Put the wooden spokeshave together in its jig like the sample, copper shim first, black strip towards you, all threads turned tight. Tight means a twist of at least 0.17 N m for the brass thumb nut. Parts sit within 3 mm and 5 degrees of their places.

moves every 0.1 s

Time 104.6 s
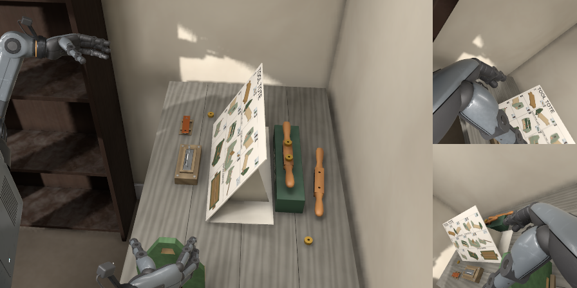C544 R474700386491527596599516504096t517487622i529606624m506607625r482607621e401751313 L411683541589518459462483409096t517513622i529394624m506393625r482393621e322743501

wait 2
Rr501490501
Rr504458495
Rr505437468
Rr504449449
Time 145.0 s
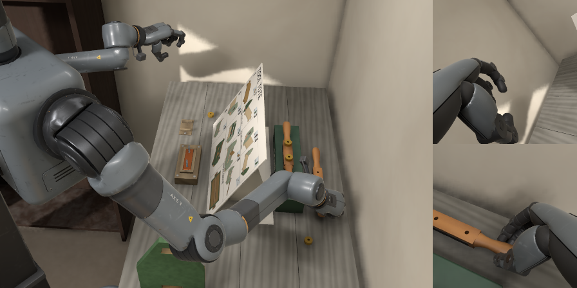C544 R578759461488589544599515497016t517532624i525565624m506563625r487541563e491691385 L465700572533587536431549446021t517480608i526428609m506456575r487460567e347680515

Rr500500497
hold
Rr500501497
hold
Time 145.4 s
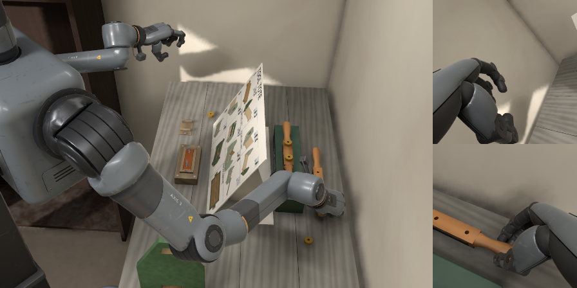C544 R577759461488589544599515497016t517532624i525565624m506563625r487541559e491691385 L465700572533587536431549446021t517480608i526428609m506456575r487460567e347680515

hold
R500500491r500501498
R501499481
R502499472
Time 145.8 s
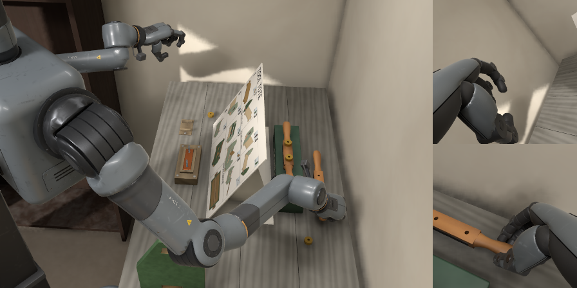C544 R578759456488589543599515497016t517532624i525564624m506563625r486542556e490691382 L465700572533587536431549446021t517480608i526428609m506456575r487460567e347680515

R501500468e498496474
R500500463
R499500461
R498500458
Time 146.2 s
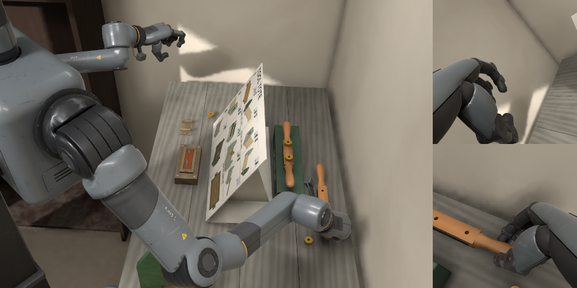C544 R578759440488589543599515497016t517532624i525564624m506563625r486542556e488689370 L466700572533587536431549446021t517480608i526428609m506456575r487460567e347680515

R497500456
R496500454
R496500454
R496500454500501501500
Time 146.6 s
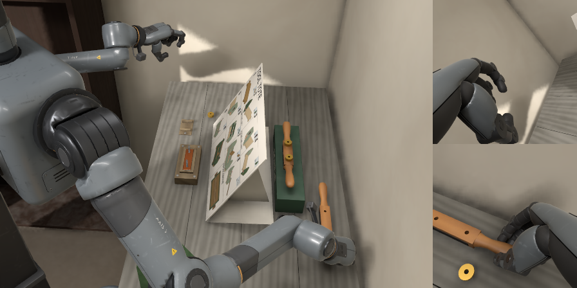C544 R576759421488589543599515497016t517532624i525564624m506563625r486542556e484685357 L465700572533587536431549446021t517480608i526428609m506456575r487460567e347680515

R496500454
R496500454
R496500455e495481474
R496500458
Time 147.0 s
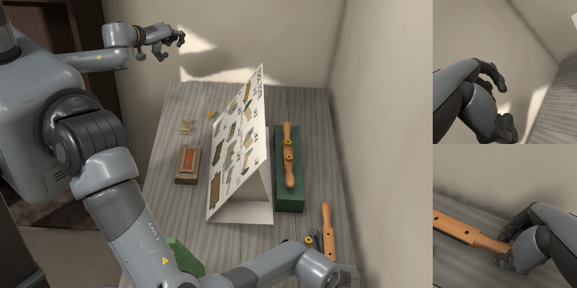C544 R575759401488589543599515496016t517532624i525564624m506563625r486542556e481679345 L465700572533587536431549446021t517480608i526428609m506456575r487460567e347680515

R497500462
R498500471
R498500480
R499500490
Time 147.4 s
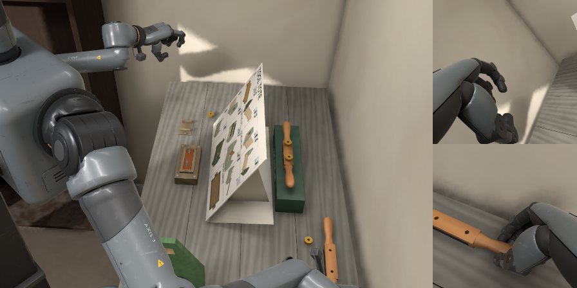C544 R574759390488589543599515496016t517532624i525565624m506563625r486542556e480673339 L465700572533587536431549446021t517480608i526428609m506456575r487460567e347680515

R500500496
hold
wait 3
R500500501
R500500502
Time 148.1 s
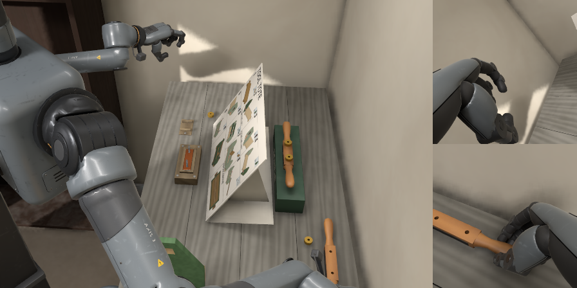C544 R574759390488589543599515496016t517532624i525564624m506563625r486542556e480673339 L465700572533587536431549446021t517480608i526428609m506456575r487460567e347680515

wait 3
Rt501509498i500496499m500495498
Rt499500500i500499500m500499500
Rt500499500i500501500m500501500
Rt500499500i500502500m500502500
Rt500499500i500503500m500502500
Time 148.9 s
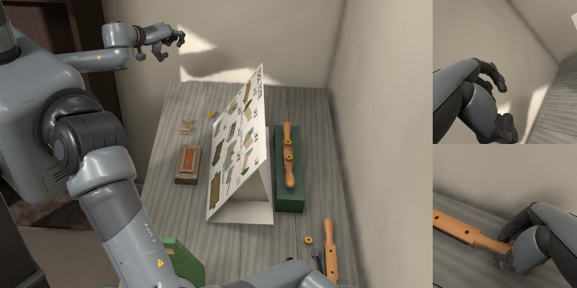C544 R574759390488589543599515496020t517529624i525566625m506565626r486542556e480673339 L465700572533587536431549446021t517480608i526428609m506456575r487460567e347680515

Rt500498500i500503500m500503500
Rt500491499i501508500m500508499r500499504
Rt500488499i501511500m500511499r500498506
Ri501508500r500498507
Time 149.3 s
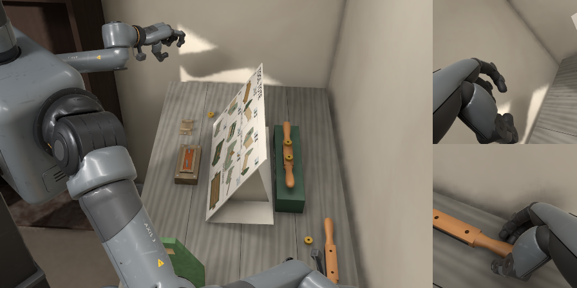C544 R574759390488589543599515496039t517520623i526576625m506575625r487541561e480673339 L465700572533587536431549446021t517480608i526428609m506456575r487460567e347680515

Ri500503500r500499506
Rt500498500r500500504
hold
Rr500500501
Rr500500501
Rm500501500
hold
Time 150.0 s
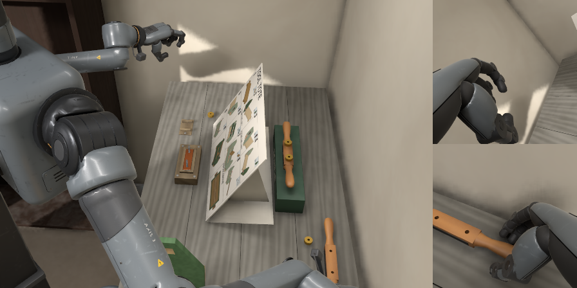C544 R574759390488589543599515496044t517516623i526577625m506577625r487540566e480673339 L465700572533587536431549446021t517480608i526428609m506456575r487460567e347680515

R500495500
R500487500
R499478500500500499500
R497472501499500499500
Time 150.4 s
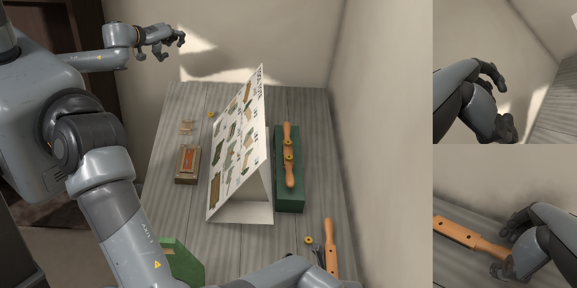C544 R574752390489589543599514496045t517516623i526577625m506578625r487540567e479671336 L466700572533587536431549446021t517480608i526428609m506456575r487460567e347680515

R493465505496500497500
R488459510493501493500m500499500
R485458514492502492500
R485461516493502494500
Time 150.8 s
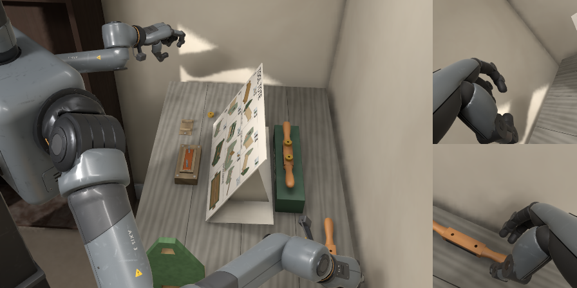C544 R569735394498594534600505493044t517516623i526577625m506577625r487540567e472669331 L465700572533587536431549446021t517480608i526428609m506456575r487460567e347680515

R487473518493501497500
R491490520493501498500
R498508522492501499500
R505523522490501499500e517517521
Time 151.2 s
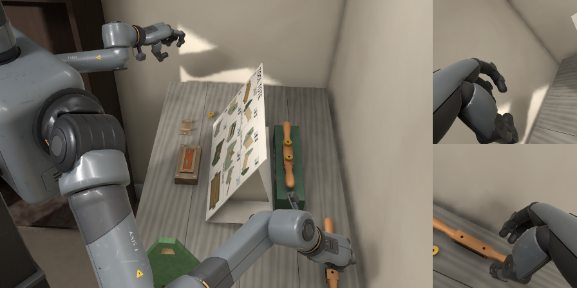C544 R566733403501597523600501491044t517516623i526577625m506577625r487540567e471672334 L465700572533587536431549446021t517480608i526428609m506456575r487460567e347680515

R510531523487501500500
R514532523485501501500
R514525522487500502500
R510514519490500501500
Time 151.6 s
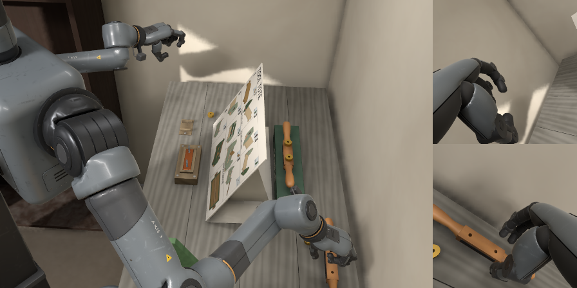C544 R572745411500600504599501489044t517516623i526577625m506577625r487540567e482680347 L466700572533587536431548446021t517480608i526428609m506456575r487460567e347680515

R505506513494500500500
R501501506
hold
hold
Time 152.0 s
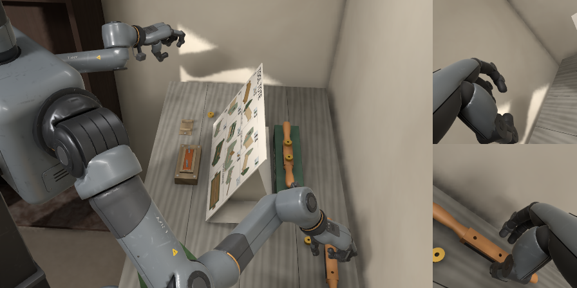C544 R572746414500600500599500489044t517516623i526577625m506577625r487540567e485682352 L465700572533587536431549446021t517480608i526428609m506456575r487460567e347680515

hold
R504507502500501500500
R507513503
R509518505
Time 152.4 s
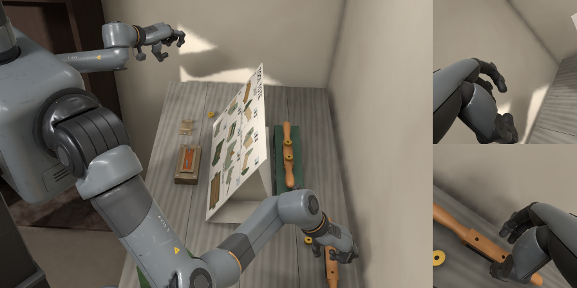C544 R574750414500600500599500488044t517516623i526577625m506577625r487540567e486683354 L465700572533587536431549446021t517480608i526428609m506456575r487460567e347680515

R510520505
R508519504
R504517502
R501515501
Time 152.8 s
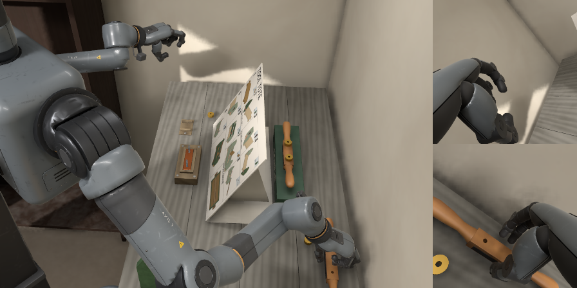C544 R577758416500600500599500488044t517516623i526577625m506577625r487540567e487685360 L466700572533587536431549446021t517480608i526428609m506456575r487460567e347680515

R500511500
R499506499
hold
hold
R500500500
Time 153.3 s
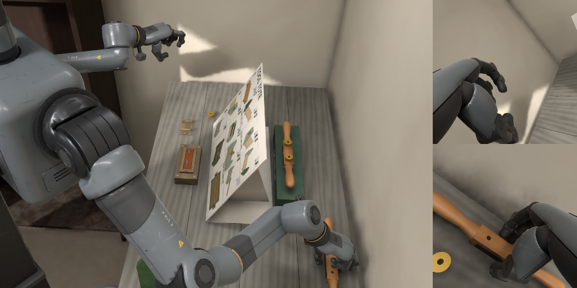C544 R577760416500600500599500488044t517516623i526577625m506577625r487540567e487686361 L465700572533587536431549446021t517480608i526428609m506456575r487460567e347680515

Rt500503500i500497500m500497500
R500500501500501500500t500505500i500495500m500495500
Ri500495500m500495500e502498499
Rt500504500i500495500m500495500
R500499500t500503500i500495500m500495500
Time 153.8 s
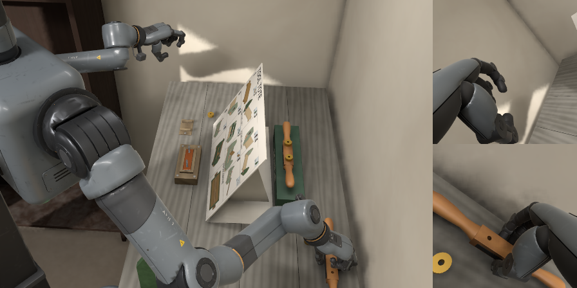C544 R577760416500600500599500487034t517521623i526572625m506571625r487540567e487686361 L465700572533587536431549446021t517480608i526428609m506456575r487460567e347680515

Rt500503500i500495500m500495500
Rt500503500i500495500m500495500
Rt500504500i500495500m500495500
Rt500501500i499495500m500499500
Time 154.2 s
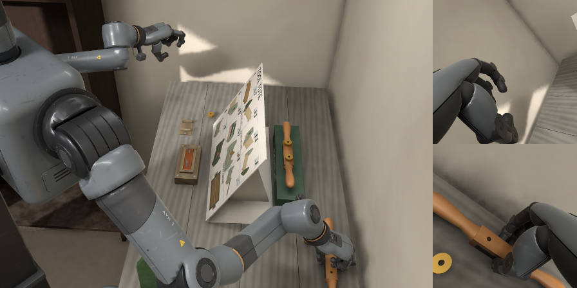C544 R577760416500600500599500487026t517524624i525566625m506566625r487540567e487686361 L465700572533587536431549446021t517480608i526428609m506456575r487460567e347680515

Rt500505499i500497499m500497499
Rt501517496i499493498m500492497r500500498
Rt503529491i499488496m500487495r500500497
Rt503531489i499486495m500486494
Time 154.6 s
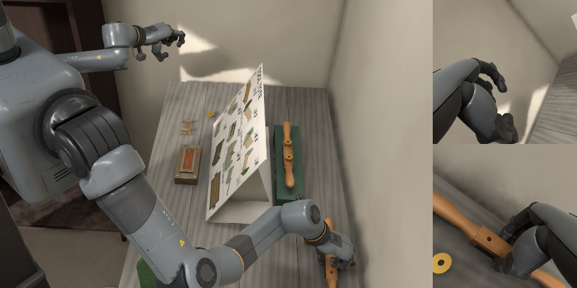C544 R577760416500600500599500487022t517526623i525565625m506565625r487540564e487686361 L465700572533587536431549446021t517480608i526428609m506456575r487460567e347680515

R500497500t504531489i499484494m500484493r500500497
R500495500i499483494r500500497
R500492499r500500497
R499490499i499484495r500500497
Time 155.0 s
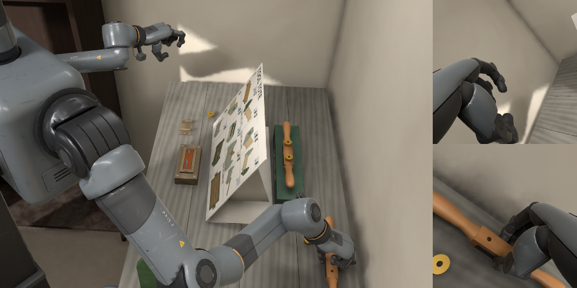C544 R577758416500600500599500487022t516526623i525564624m506564625r487540561e487685360 L466700572533587536431549446021t517480608i526428609m506456575r487460567e347680515

R499488500
R500488500r500501497
R501489501
R500492500
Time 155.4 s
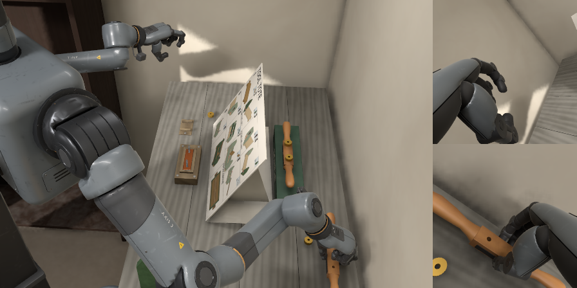C544 R577753416500600500599500487022t516526623i525564625m506564625r487541558e488684358 L465700572533587536431549446021t517480608i526428609m506456575r487460567e347680515

R500496500r500501499
hold
hold
R500489500
R500478500
